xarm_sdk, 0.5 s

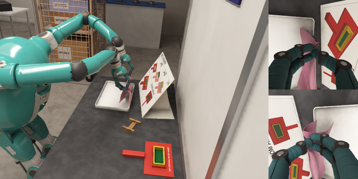R 564 150 127, 36 0 -93, -93 1 -36, 0, tips 0 -9 144, 12 3 145, -12 3 145. L 564 346 127, 36 0 -93, 93 0 36, 0, tips 0 5 143, 12 -8 145, -12 -7 145. Base. Camera 688 -982 773, -5 87 -50, 99 10 6
right.set_servo_cartesian([564.3, 150.4, 127.3, -158.6, 0.3, -90.5])
right.set_gripper_position(0)
right.move_thumb(0.0, -9.1, 143.6)
right.move_index(11.5, 2.5, 144.5)
right.move_middle(-11.5, 2.6, 145.2)
left.set_servo_cartesian([563.7, 345.8, 126.9, 158.7, 0.2, 89.7])
left.set_gripper_position(0)
left.move_thumb(0.0, 5.2, 143.3)
left.move_index(11.5, -7.9, 145.2)
left.move_middle(-11.5, -6.8, 145.5)
base.move(0.0, 0.0, 0.0)

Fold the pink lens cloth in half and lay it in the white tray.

right.set_servo_cartesian([508.2, 151.7, 88.9, -158.6, 0.6, -90.0])
right.move_thumb(0.0, 10.5, 132.8)
right.move_index(11.5, -10.9, 137.5)
right.move_middle(-11.5, -13.0, 136.9)
left.set_servo_cartesian([507.8, 346.2, 88.0, 159.5, 0.2, 89.6])
left.move_thumb(0.0, -3.7, 139.1)
left.move_index(11.5, -1.4, 142.6)
left.move_middle(-11.5, 2.2, 141.4)
base.move(0.1, -0.1, 0.0)
